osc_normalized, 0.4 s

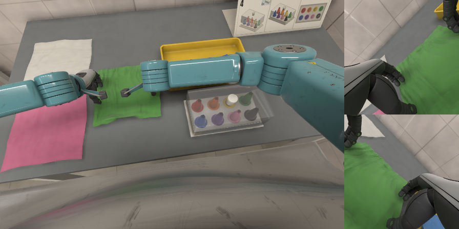R 474 12 35, 3 0 -100, 100 4 3, 54, tips 15 12 124, 21 81 125, 4 81 125. L 469 205 35, 2 0 -100, -100 -3 -2, 55, tips 15 -11 124, 21 -81 125, 4 -82 125. Base. Head -9 66. Camera 119 -9 545, 40 -6 -91, -15 -99 0

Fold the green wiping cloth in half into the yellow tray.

[0.038, 0.002, -0.080, 0.002, 0.033, -0.002, -0.14, 0.000, 0.000, 0.000, 0.000, 0.000, 0.000, 0.000, 0.000, 0.000, 0.035, -0.003, -0.075, 0.000, 0.019, -0.001, -0.15, 0.000, 0.000, 0.000, 0.000, 0.000, 0.000, 0.000, 0.000, 0.000, 0.000, 0.000, 0.000, 0.000, 0.000]
